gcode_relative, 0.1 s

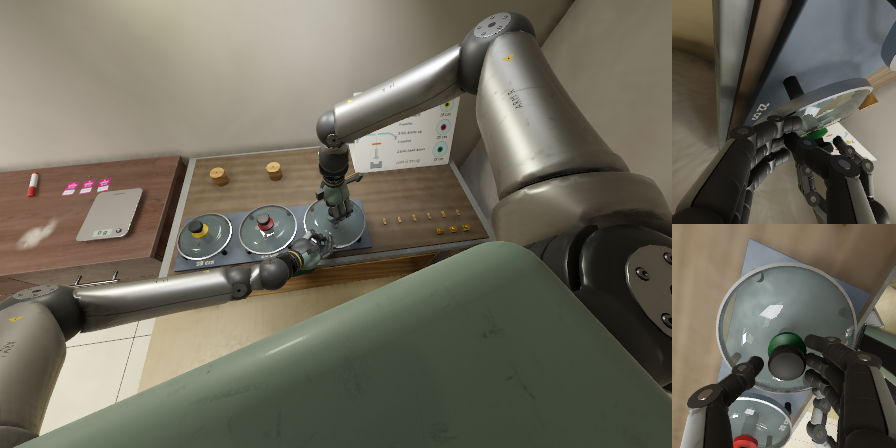R 507 -182 116, 1 0 -100, -98 -18 -1, 46, tips 0 -33 144, 23 32 146, 0 31 147, -23 31 147. L 427 -116 78, 41 -71 -58, 89 18 42, 0, tips 0 9 141, 23 10 139, 0 -4 146, -23 2 144. Base. Camera 114 -25 736, 47 -20 -86, -38 -92 0

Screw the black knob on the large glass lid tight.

T1 G91 G1 X-0.7 Y0.4 Z-0.3 A-0.2 B0.0 C12.1 S45.6
T2 M100 (thumb) 0.0 4.1 2.8
T2 M100 (index) 0.0 -1.5 1.7
T2 M100 (middle) 0.0 -2.3 1.6
T2 M100 (ring) 0.0 -2.1 1.5
